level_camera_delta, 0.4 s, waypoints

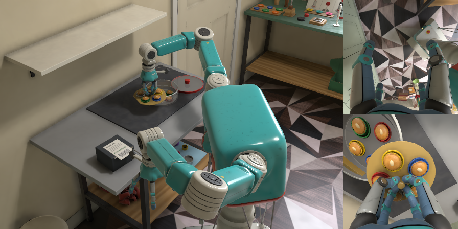R -113 977 1593, 0 100 1, -59 1 -81, 11, tips 0 -11 124, 13 0 124, 0 13 124, -12 0 124. L -68 935 897, -1 100 0, -8 0 100, 126, tips 0 73 123, 73 0 123, 0 -73 123, -73 0 123. Base. Camera 1081, 0 57 82, 100 0 0

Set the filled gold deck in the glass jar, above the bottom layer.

R526499542500561500489t500506497i492500496m500491496r507500496 L500500500500500500500 B500500500
